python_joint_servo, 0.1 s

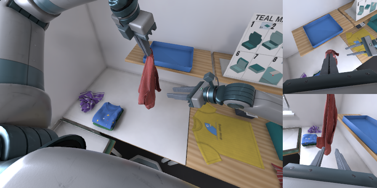R joints 67 49 -75 138 56 -51 28, 502 -27 1165, 34 71 -61, 90 -43 0, 44. L joints 105 42 -70 132 91 -92 66, 515 124 1362, 46 -21 -86, -43 -90 0, 3. Torso joints 875. Base. Head 18 52. Camera 127 23 1592, 58 19 -79, 31 -95 0
right.servo_j([1.173, 0.854, -1.312, 2.407, 0.975, -0.890, 0.484])
right.gripper.move(0.044)
left.servo_j([1.841, 0.734, -1.224, 2.299, 1.586, -1.610, 1.151])
left.gripper.move(0.003)
torso.move(0.875)
base.move(0.000, 0.000, 0.000)
head.move(0.315, 0.909)

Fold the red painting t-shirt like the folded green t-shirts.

right.servo_j([1.164, 0.779, -1.317, 2.368, 0.933, -0.916, 0.510])
left.servo_j([1.841, 0.734, -1.224, 2.300, 1.585, -1.610, 1.153])
left.gripper.move(0.000)
